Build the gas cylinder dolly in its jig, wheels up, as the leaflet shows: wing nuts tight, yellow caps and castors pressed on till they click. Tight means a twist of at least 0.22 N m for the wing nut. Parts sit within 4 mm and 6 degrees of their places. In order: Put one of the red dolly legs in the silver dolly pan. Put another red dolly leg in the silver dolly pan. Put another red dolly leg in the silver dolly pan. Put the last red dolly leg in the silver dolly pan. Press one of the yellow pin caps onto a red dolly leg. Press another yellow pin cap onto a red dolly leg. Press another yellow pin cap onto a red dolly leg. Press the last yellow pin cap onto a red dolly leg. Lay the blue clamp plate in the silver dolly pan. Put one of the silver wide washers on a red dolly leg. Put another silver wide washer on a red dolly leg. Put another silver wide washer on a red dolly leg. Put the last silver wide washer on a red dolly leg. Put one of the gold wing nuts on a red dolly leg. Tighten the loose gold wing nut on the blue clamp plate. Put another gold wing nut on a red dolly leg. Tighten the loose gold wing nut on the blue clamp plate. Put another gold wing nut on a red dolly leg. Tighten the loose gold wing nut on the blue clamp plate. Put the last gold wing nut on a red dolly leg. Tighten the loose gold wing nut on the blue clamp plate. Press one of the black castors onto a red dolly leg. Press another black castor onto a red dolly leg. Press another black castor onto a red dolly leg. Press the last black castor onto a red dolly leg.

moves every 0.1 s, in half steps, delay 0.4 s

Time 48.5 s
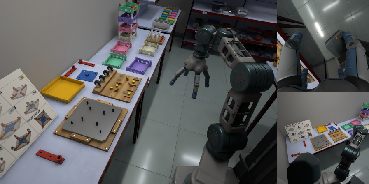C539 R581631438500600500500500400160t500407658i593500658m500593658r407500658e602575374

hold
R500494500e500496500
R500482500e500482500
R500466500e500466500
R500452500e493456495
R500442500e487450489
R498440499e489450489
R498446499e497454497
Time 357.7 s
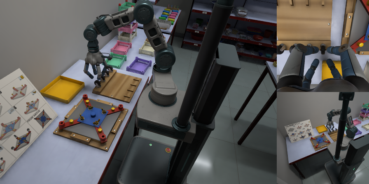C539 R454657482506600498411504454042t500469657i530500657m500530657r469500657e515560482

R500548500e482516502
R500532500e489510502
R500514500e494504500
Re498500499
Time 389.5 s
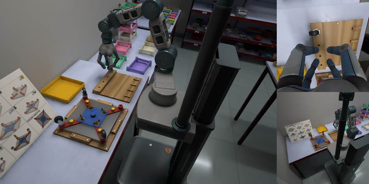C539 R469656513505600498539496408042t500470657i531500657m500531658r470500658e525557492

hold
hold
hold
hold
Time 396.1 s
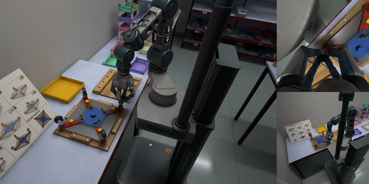C539 R495659435500600500405500531020t500480656i520500656m500519657r480500657e538551475

R501524498
R501524498
R503522499
R503524499
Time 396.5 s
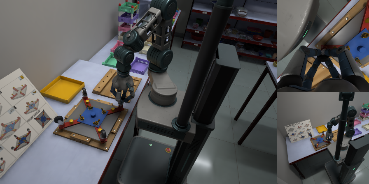C539 R495661435500600500405500531020t500480656i520500656m500519657r481500656e537551474

R501530498i455500461
R501534498
R501528498
R501520498
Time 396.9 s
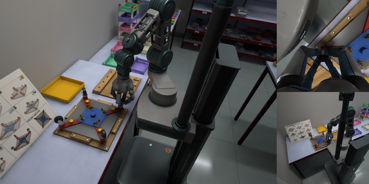C539 R495664435499600500405499531020t500480656i520500656m500519656r481500656e535552472

R501510498
R501504498
R501502498
hold
hold
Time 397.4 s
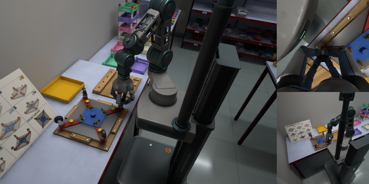C539 R495665435499600500405499531020t500480655i520500655m500519656r481500656e535552472

Rt500525484i464500474m500462472r538500472
R501500498t500509496i486500493m500485493r514500493
Rt500499500i501500500m500501500r499500500
R501496498t500497500i503500500m500503500r497500500
R501474498t500496500i504500500m500505500r496500500
R501444498t500482500i518500500m500519500r481500500
R500406500t500468500i532500500m500534499r466500499
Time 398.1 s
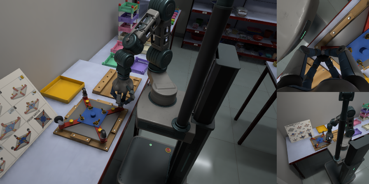C539 R495664435499600500405499531022t500479656i521500656m500520656r480500657e535552472

R499386502t500467501i533500501m500535500r464500500e533496554
R499398502t500479501m500523500r477500500e520500549
R500428500m500510500
R501462498m500502500r498500500
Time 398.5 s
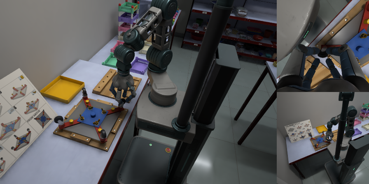C539 R495656435500600500405500531045t500468656i531500656m500531657r469500657e537551475

R500486500
hold
hold
hold
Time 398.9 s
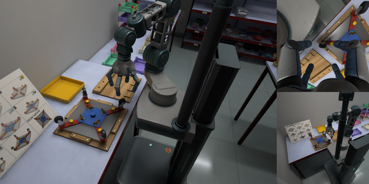C539 R495638435500600499405500531100t500441658i559500657m500559657r441500657e543551485

hold
hold
hold
hold
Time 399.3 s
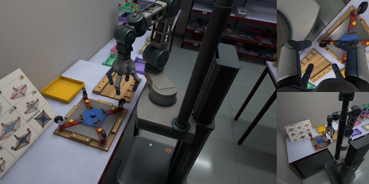C539 R495637435500600500405500531100t500441658i559500657m500559657r440500657e543551485

hold
hold
hold
hold
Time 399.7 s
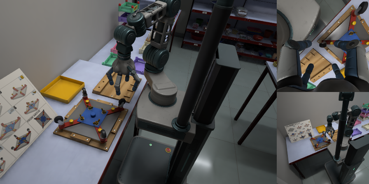C539 R495637435500600500405500531100t500441658i559500657m500559657r440500657e543551485

hold
hold
hold
hold
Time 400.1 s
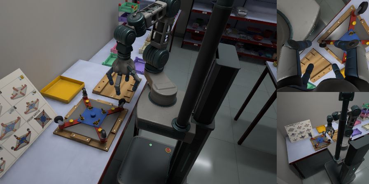C539 R495637435500600500405500531100t500441658i559500657m500559657r440500657e543551485

done
